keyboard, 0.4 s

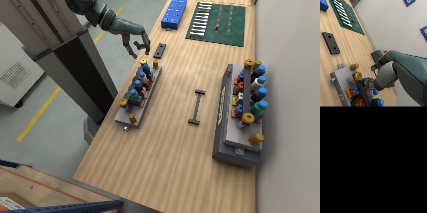R -89 389 461, 20 95 -23, 98 -19 9, 19, tips 15 21 124, 16 67 124, 6 44 73. Base. Camera 524, -4 86 50, 100 5 0

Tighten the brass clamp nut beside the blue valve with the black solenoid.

> a5 f11 w15 k7 q11 j7 z2 thumb 0 -12 2 index -2 19 4 middle 0 0 3
